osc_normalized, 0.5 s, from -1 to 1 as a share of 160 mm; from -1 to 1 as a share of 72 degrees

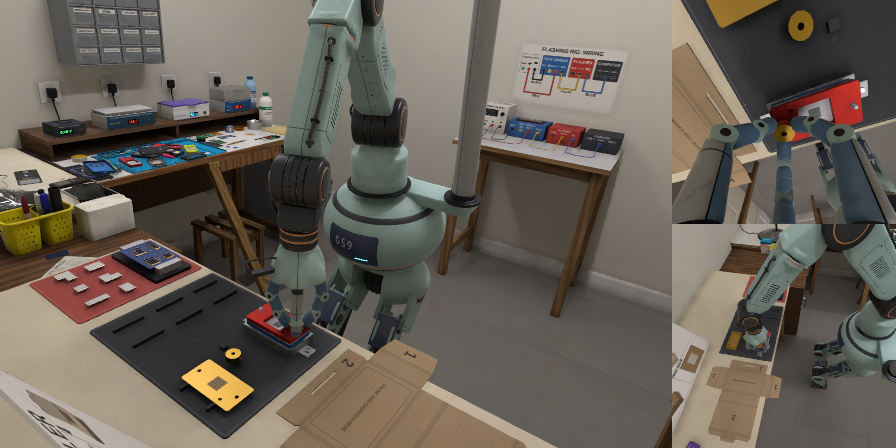R 450 157 49, 0 0 -100, -77 -64 0, 20, tips 0 -18 146, 16 8 146, -15 9 146. Base. Camera 929 559 514, -75 -52 -41, -59 80 6

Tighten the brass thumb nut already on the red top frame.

[-0.003, 0.001, 0.000, 0.000, 0.000, -0.037, 0.64, 0.000, -0.067, 0.019, 0.074, 0.040, 0.025, -0.072, 0.047, 0.028, 0.000, 0.000, 0.000]
